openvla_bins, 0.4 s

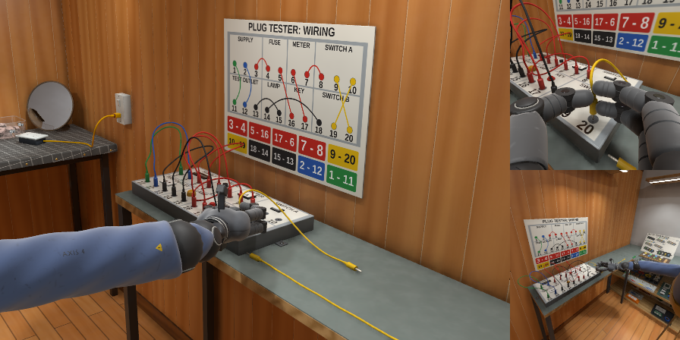R -30 96 1220, 27 -13 96, 96 11 -25, 0, tips 0 -14 160, 15 6 160, -15 12 160. Base. Camera 546, 1 -95 -30

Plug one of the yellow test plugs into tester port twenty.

128 132 129 128 128 128 1 128 128 128 128 128 128 128 128 128 128 128 128
